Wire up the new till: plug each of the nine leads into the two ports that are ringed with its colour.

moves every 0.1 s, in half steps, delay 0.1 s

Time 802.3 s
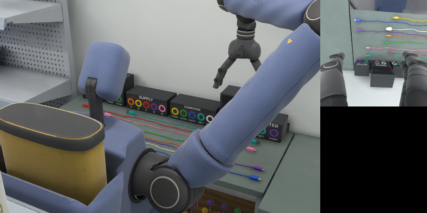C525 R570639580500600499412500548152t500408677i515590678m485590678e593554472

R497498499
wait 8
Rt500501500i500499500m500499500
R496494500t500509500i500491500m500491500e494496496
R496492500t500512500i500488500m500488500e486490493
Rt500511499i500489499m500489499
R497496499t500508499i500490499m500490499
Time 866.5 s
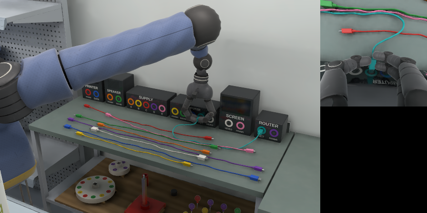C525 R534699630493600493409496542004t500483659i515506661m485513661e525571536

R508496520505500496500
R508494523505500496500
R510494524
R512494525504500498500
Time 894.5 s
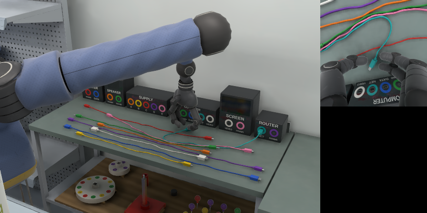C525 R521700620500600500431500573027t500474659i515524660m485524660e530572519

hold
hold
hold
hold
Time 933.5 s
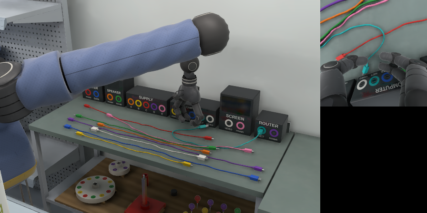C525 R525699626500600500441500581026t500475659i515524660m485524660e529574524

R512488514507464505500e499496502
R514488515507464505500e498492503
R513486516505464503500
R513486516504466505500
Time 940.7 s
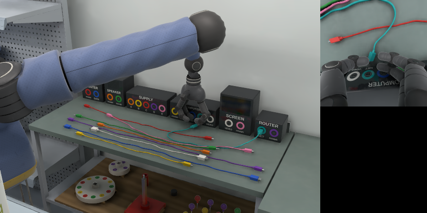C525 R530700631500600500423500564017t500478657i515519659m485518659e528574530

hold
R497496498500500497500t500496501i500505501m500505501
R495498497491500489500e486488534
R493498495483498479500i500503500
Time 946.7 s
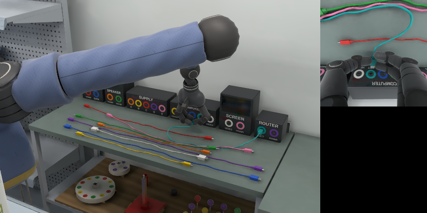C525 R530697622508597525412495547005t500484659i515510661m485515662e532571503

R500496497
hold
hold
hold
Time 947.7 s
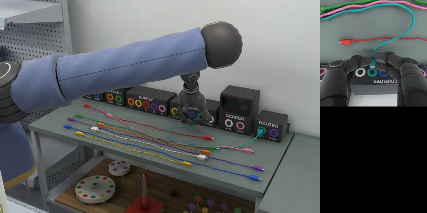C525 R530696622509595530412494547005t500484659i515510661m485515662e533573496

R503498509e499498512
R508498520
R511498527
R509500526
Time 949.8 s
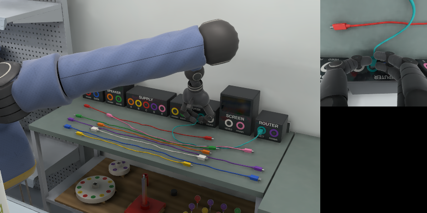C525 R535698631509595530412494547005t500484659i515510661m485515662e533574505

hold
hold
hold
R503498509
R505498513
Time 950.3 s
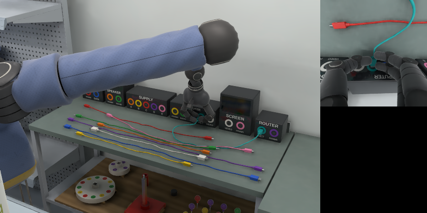C525 R535698631509595530412494547005t500484660i515510661m485515662e533574505

R506498516e497498518
R507498517
R508498520
R508500520
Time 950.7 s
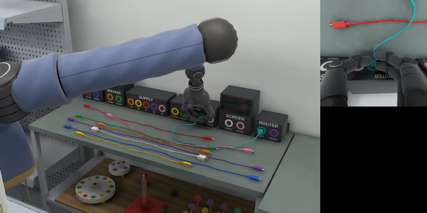C525 R536698632509595529412494547005t500485659i515510661m485515662e533573507

R506500516
R506500516
hold
hold
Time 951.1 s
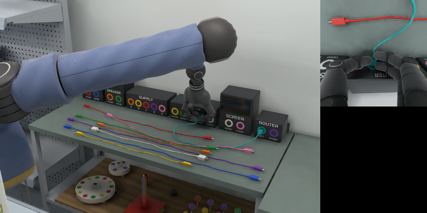C525 R536698633509595529412494547005t500484659i515510661m485515662e533574508

R501498508t500522485i500482488m500478488
R499498502t500511492i500494493m500489493
R498498499t500497499i500507498m500502498
R497496498t500492500i500512499m500507498
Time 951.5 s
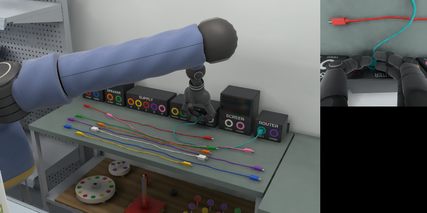C525 R536698633509595530412494547006t500484659i515510660m485515661e533574507

R495492497t500491501i500513501m500508500
R494488498t500494500i500508501m500506500
R496480499t500498499i500502500m500502500
R495474497
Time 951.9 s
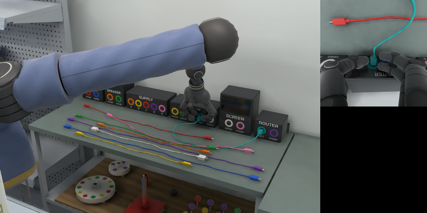C525 R536697633509595530412494547024t500476659i515523660m485522660e533573506

R488472482493500503500t500501500
R478472465485500504500
R472482453475500507500e490472525
R468492448469500510500e488472538
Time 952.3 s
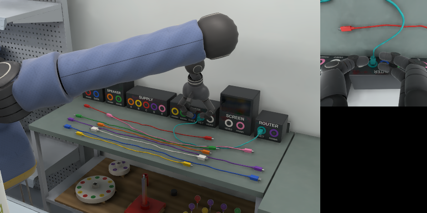C525 R534692627507597524412495547023t500477658i515522660m485522660e532570505

R469498449466500510500e486476551
R473500452467500509500
R482498470479500505500
R491498489
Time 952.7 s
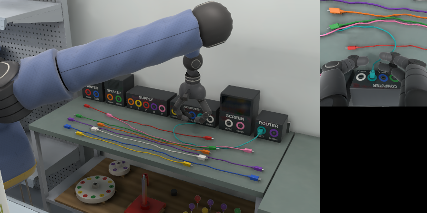C525 R528692617501600502412499548023t500477658i515522660m485522660e529564513

R495498497497500500500
R496498499497500500500
R497496500
hold
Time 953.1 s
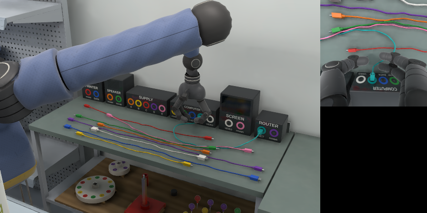C525 R528692616500600500412500548023t500477658i515522660m485522660e529564515

R497492500t500495500i500504500m500504500
R491468503500500497500t500487501i500513501m500513501
R479444510t500485507i500520513m500520513
R458436522498500496500t500481517i500521518m500521518
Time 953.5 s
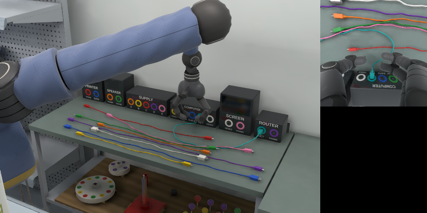C525 R527688617501600500412501548039t500468659i515530661m485530661e529563515

R439448531e481470541
R419468543497500498500e478476560
R406488551497500498500e477488572
R401498555e477498579
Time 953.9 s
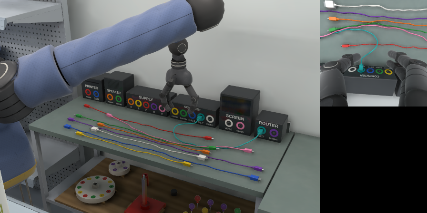C525 R513679624503600498412503548073t500452677i515548678m485548678e525556522

R401498555500500497500t500498500e475500578
R399498554500500497500e471500580
R399498554e466498581
R399496554498500499500e463500581
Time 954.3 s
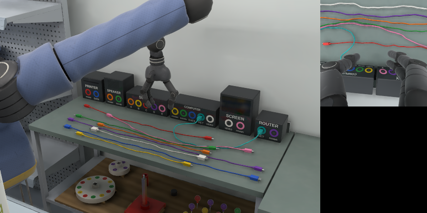C525 R493680636505600497412506548075t500451676i515548678m485548678e519554539

R399496554500500497500e461506585
R401498555500500497500e456504584
R402498553498500499500e452504583
R400498552498500499500e439488584
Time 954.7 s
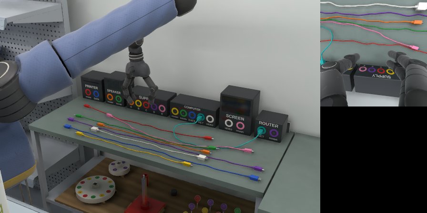C525 R472680647507600496413508548075t500451676i515548678m485548678e510553557

R399496554500500497500e424470584
R398496556e423476583
R400498552500500497500
R402502553
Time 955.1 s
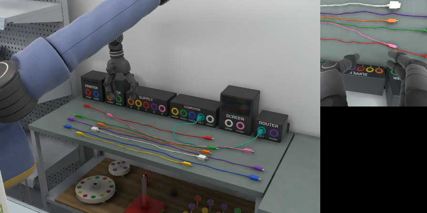C525 R452679659509599495413510548075t500451676i515548678m485548678e494548575

R405510553498500499500
R407524552500500497500e429528577
R414542547498500496500e429534574
R427552539e440542565
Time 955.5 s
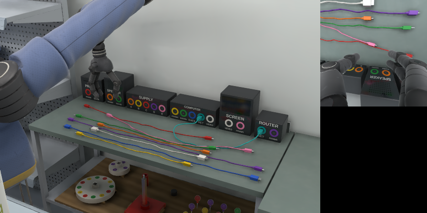C525 R432683670511599494413513548075t500451676i515548678m485548678e480552591

R443554529500500497500
R468534514
hold
R498496499
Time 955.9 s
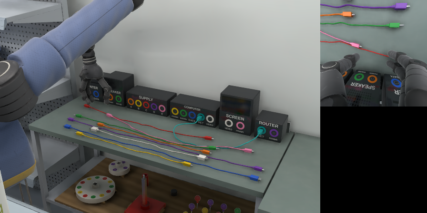C525 R423693676513599492414515548075t500451676i515548678m485548678e469559602

hold
hold
hold
R497500500
R499500502
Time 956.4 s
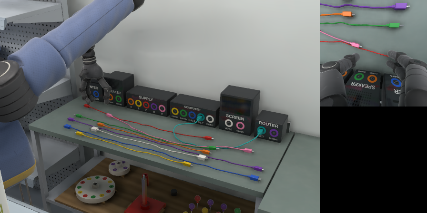C525 R423692676513599493413514548075t500451676i515548678m485548678e469559602

hold
hold
hold
R498512503
R500526507
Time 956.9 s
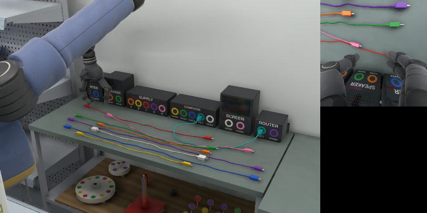C525 R423693676513599493413514548075t500451676i515548678m485548678e469559602

R501532508
R500528507
R498524503
R498520499
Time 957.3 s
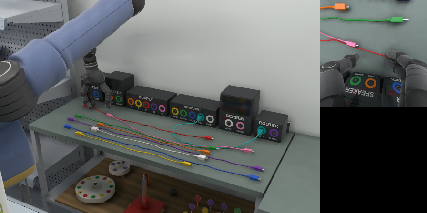C525 R423700678512599493413514548075t500451676i515548678m485548678e469564604

R498510499
R498504496
R493504485i500501500
R487504474
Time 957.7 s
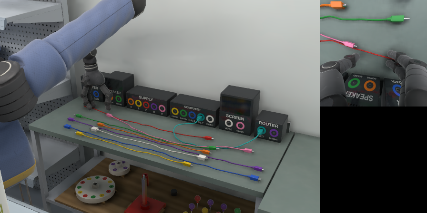C525 R423701677512599494413514548074t500451676i515547678m485547678e469566604

R481504467m500501500e501498498
R481502467498498499500e498494499
R488492479i500502501e498494499
R494478491
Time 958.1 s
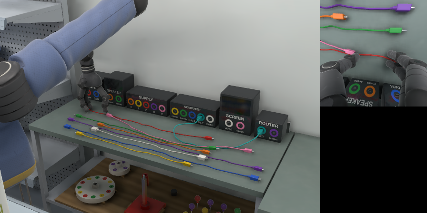C525 R420701672512599494413513548074t500451676i515547678m485547678e471564603

R497464498
R497460498
R497474498i500499500
hold
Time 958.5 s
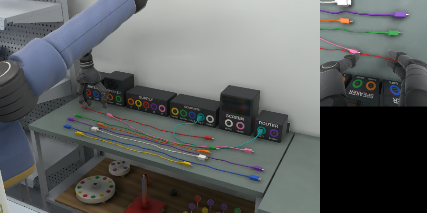C525 R420695671512599493413514547075t500451676i515549678m485548678e471561601

R497498500
hold
R496494502500498500500t500504496i500496496m500496496
R488482506502488501500t500509489i500488484m500488484
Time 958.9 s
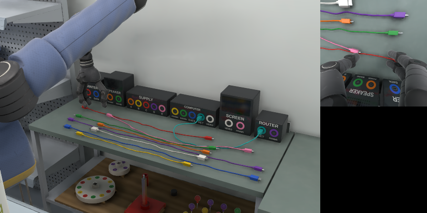C525 R420694671512599493413514547074t500451676i515548678m485548678e471560601

R481470513502478504500t500512484i500487482m500487483
R480474515502470504500t500512487i500489488m500489488
R482486512500464503500t500508493i500490496m500490496e486484502
R486494510500462503500i500490499m500490499e489486502
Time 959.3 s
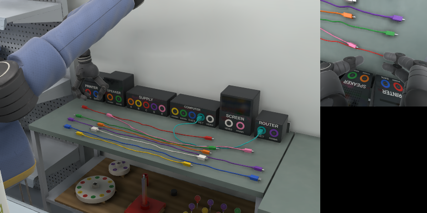C525 R417690674511599496406511532044t500466660i515532661m485532661e470557601

R486494510500462503500t500503499i500494499m500495499e494488498
R487496508500464503500t500504500i500495500m500495500e497492498
R488496506500464503500t500506500i500497500
R490496508500462503500t500502500i500500499m500501500
